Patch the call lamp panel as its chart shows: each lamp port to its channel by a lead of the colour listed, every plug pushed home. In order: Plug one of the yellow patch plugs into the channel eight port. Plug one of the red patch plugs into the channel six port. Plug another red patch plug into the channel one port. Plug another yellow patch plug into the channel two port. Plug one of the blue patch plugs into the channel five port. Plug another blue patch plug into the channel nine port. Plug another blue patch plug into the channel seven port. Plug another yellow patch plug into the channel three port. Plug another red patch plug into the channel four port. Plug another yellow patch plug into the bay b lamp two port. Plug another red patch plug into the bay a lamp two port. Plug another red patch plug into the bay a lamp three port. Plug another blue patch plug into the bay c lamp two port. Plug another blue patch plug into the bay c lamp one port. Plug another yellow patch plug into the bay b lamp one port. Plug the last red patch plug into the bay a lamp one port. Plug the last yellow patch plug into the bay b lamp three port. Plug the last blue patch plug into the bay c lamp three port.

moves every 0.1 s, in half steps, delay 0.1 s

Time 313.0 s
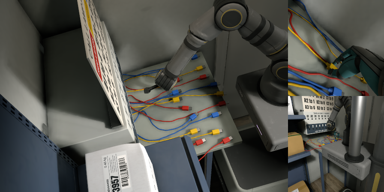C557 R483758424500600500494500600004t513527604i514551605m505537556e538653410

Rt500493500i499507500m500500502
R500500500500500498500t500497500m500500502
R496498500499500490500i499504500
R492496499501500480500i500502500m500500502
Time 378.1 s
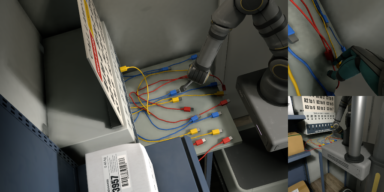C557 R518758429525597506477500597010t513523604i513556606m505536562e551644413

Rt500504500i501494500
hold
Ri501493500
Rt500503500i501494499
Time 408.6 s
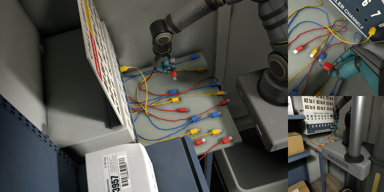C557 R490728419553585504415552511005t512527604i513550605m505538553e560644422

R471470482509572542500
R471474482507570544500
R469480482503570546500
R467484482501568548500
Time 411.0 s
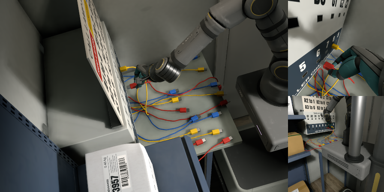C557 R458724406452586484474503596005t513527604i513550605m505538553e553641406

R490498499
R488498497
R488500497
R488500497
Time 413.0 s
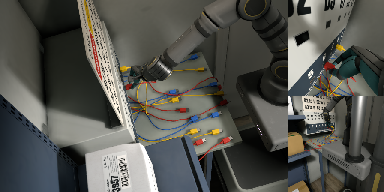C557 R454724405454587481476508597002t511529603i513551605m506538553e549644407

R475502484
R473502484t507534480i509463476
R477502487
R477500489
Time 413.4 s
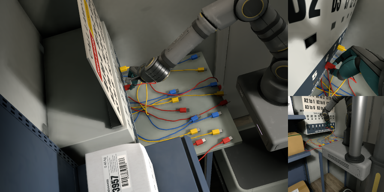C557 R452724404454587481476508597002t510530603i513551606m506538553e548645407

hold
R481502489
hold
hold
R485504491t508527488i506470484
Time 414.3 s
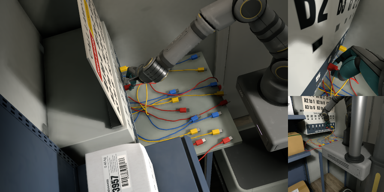C557 R450724403454586480475509596005t505529603i513554606m506538553e547645407

R511500509i500499500
R511498509t500496500i500503500
R510496507t503493500i500506499m500498503
R514488507t505492501i500504500m500499503
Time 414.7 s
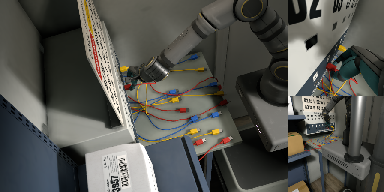C557 R452724404454586480475509596009t507525603i513555606m506538553e548645407

R520480507t506495501i500502500m500499507
R537466508502500496500t503499501m500499506e540474497
R555458508501502492500m500500505e556468492
R581460507505504482500
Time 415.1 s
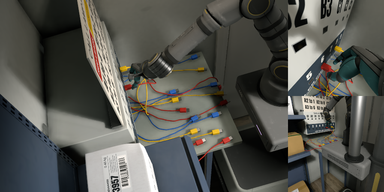C557 R456721406454587480475509596015t512520604i513559606m506536560e552642407

R602472501508506469500m500500502
R617498486513508451500m500500501
R625526474518508437500
R620556458519510425500
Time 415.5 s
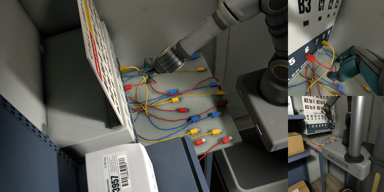C557 R472718405468594486479508598014t512520604i513559606m506536562e562637403

R609580447521510420500
R584600442521512420500e385564518
R560616444519510423500
R533620456518508433500
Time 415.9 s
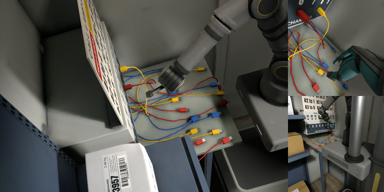C557 R489730398508600497488504599014t512520604i513559606m506536562e554640403

R512616469515506447500
R501592482510504465500
R497566492
R498538498501502492500
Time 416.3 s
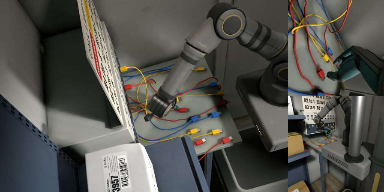C557 R492747393535593503492500600014t512520604i513559606m506536562e535656403

R498518500
hold
hold
hold
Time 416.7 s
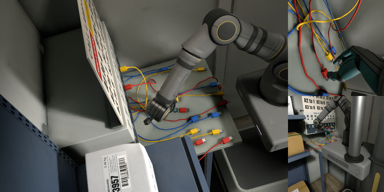C557 R492750393537593503492500600014t512520604i513559606m506536562e531660402

R502506502
R506514502
R512524503
R514532503500502500500e492512507
R516538503e490516507
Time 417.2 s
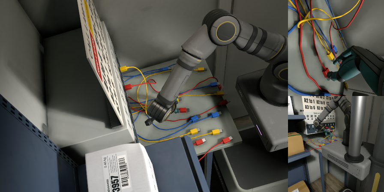C557 R493752393537593503492500600014t512520604i513559606m506536562e531660402

R514538501t501503500i500496500e490516507
R514532501t500505500i500493500
R510524501
Rt500504500i500493500
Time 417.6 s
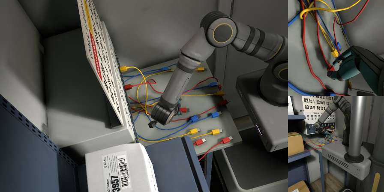C557 R496758393538593503493500600009t513523604i513554606m506536562e529663403

Rt500504500i501493500
Rt500501500i500497499
Rt501505498i501493497
Rt501511496i502489495m500500498
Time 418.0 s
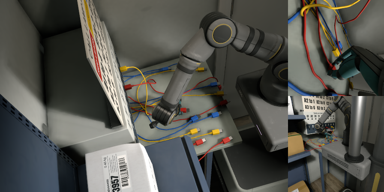C557 R496759394537593503493500600006t512525605i513551606m506536562e529663403

Rt501514496i502486495m500500497
R500500500
Ri502488496m500500497
R500498500t502513496
R500492500m500500497
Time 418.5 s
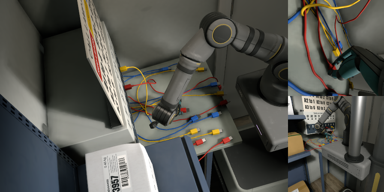C557 R496759393537593503493500600004t512526604i513549605m506536558e529663403

R500482500
R502470500496494496500
R506458498490488493500m500500497
R510452495479476485500
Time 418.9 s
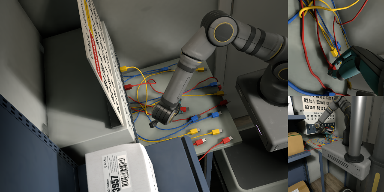C557 R496756393538592502492501600004t513526604i513549605m506536556e530662403

R514450493471466480500
R517454491462456474500e539464540
R521456489456448471500m500501499
R523458486452442471500
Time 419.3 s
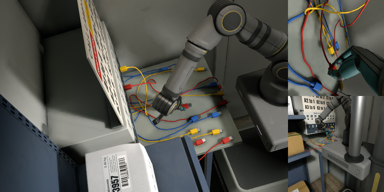C557 R499749392548588496475518595004t513526604i513549605m506537554e535656406

R523460484452438473500
R521460483452434477500
R521460481453434479500e541480539
R517462479453432483500e537486542
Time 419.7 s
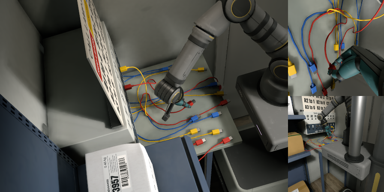C557 R503742389562579493450545574005t513526604i513550605m506538553e542651413

R513462477455432485500e531494542
R506466472455430489500e523502539
R500468466457428491500e514510537
R492470462458428495500
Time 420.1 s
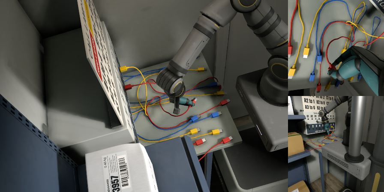C557 R505737385569572499433564538005t513526604i513550605m506538553e547649419

R487470459458428497500
R483472457458428501500
R483472455460428505500
R483472455460426509500e490534535
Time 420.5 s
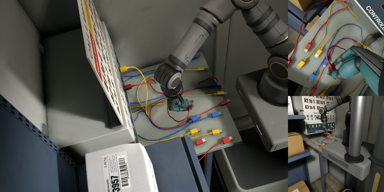C557 R503732379568573510427569495005t513526604i513550605m506538553e548652424

R483472455461426511500
R483472455463426514500
R483470457463428516500
R485470457463428520500
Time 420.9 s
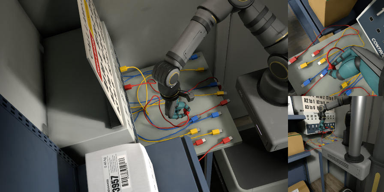C557 R500728372557580520434559454005t513526604i513550605m506538553e546657429

R485472459466428524500e488542529
R483476461466430528500
R481478461466430530500
R478482465468432532500
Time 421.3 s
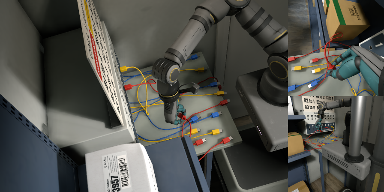C557 R497724366537590523452539422005t513526604i513550605m506538553e544663433

R474484468468432536500
R470490470471434540500
R466492470471434542500
R466496472471436546500e485566519
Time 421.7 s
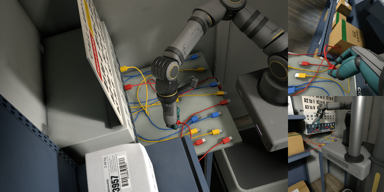C557 R492722361511598516479518404005t513526604i513550605m506538553e542671437

R464496474471438548500
R464498476473442550500
R460500477475446550500
R456504477479454543500
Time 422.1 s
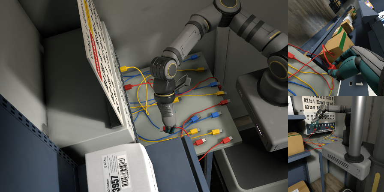C557 R486722356483598500510502401005t513526604i513550605m506538553e540681439

R448510477484466535500
R445514480489478523500
R445518482
R451516487
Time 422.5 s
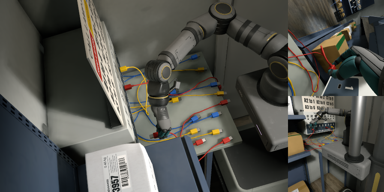C557 R477723352466593487529497404005t513526604i513550605m506538553e537688439

R463512490
R478506495500500502500
hold
hold
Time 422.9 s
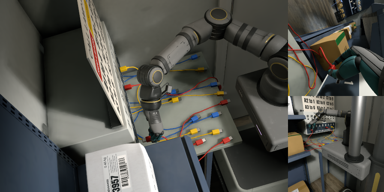C557 R472725350465593486530497405005t513526604i513550605m506538553e534690435

hold
hold
R496500500496498500500
R490500501494498500500
R486500499
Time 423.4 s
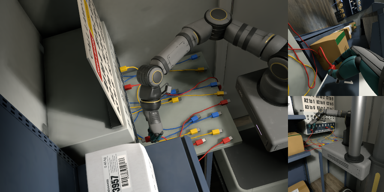C557 R471725350465592485530496405005t513526604i513550605m506538553e534690435

R484500497e491512491
R484498497e489508487
R486498497e489506487
R486498497
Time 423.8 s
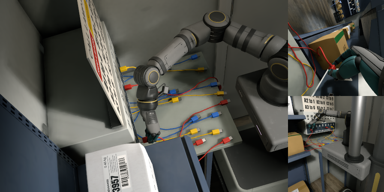C557 R469725350465592483531495405005t513526604i513550605m506538553e532692434

R488498497
R488500497
R488500497
hold
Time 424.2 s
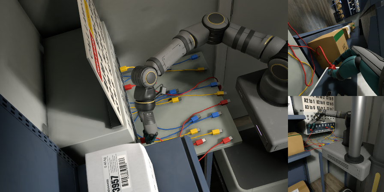C557 R467725350465592483531495405005t514526604i513550605m506538553e531693432

hold
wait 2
R492500503t500522491i504478490m500500501
Rt502533482i507467480
R488500505t503536479i508465476
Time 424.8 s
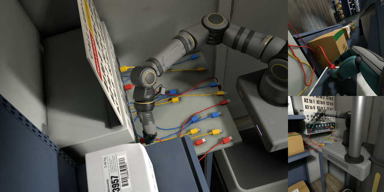C557 R467725349465592483531495405004t515527604i513550605m506538553e531692431

R486500507i508464476
R482500507i508463475m500500499
R480500507t503535480
R476500508
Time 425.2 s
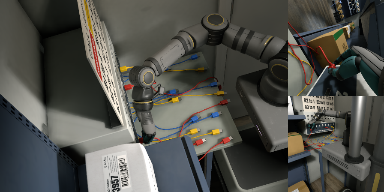C557 R465725350465592483531494405002t514529603i514550606m506538554e531693431

R474502506
R472502504500502500500
R472502502
R474502500500502502500
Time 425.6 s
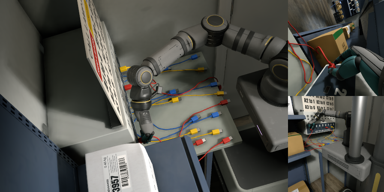C557 R464724350466592483532494405002t515529603i514550606m506538553e530693430

R478502499498502504500
hold
R482504501498502504500
hold
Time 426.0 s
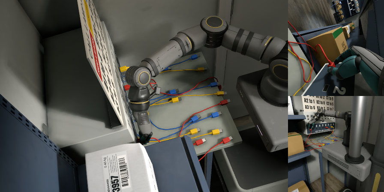C557 R463724350465592483532494405002t517530603i514551606m506538553e529693429

hold
hold
R484502501t500518492i503478490
R488502501t499500500i500499500
R494502498t499499500i500501500
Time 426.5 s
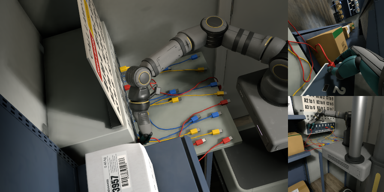C557 R463724350465592482532494405002t518530603i514551606m506538553e529693429

R502502498t498499500
R512502497t499499500i500499500
R514500497
R512498497t499494500i500506499m500500502
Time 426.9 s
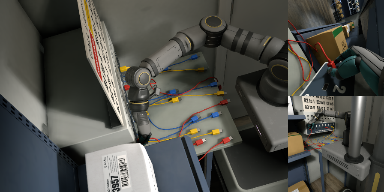C557 R462725349464592483531494405005t518528603i514554606m506538553e529693429

R510494499t497493500i499505499m500500505
R516486501t495493500m500498506
R522476507t496497501i499501500m499499506
R537462510502502498500m499500505e518484523
